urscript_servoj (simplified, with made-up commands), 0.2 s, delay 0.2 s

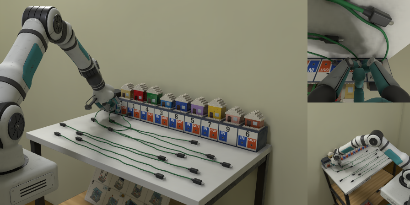R joints -27 43 81 -29 30 12, 754 284 30, 53 0 -85, 68 59 43, 22, tips 0 14 127, -13 10 109, 11 15 146, 15 -19 83, -18 -6 146. Torso joints 541. Base. Camera -357 -831 504, 76 60 -27, 62 -78 2
servoj([-0.4664, 0.7517, 1.4138, -0.4985, 0.5163, 0.2149])
rq_move(220)
set_thumb([0.000, 0.014, 0.127])
set_index([-0.013, 0.010, 0.109])
set_middle([0.011, 0.015, 0.146])
set_ring([0.015, -0.019, 0.083])
set_little([-0.018, -0.006, 0.146])
set_torso([0.541])
set_base([0.000, 0.000, 0.0000])

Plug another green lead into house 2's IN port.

rq_move(227)
set_thumb([0.000, 0.028, 0.101])
set_index([-0.020, 0.007, 0.094])
set_middle([-0.002, -0.003, 0.140])
set_ring([0.013, -0.017, 0.093])
set_little([0.000, 0.000, 0.142])
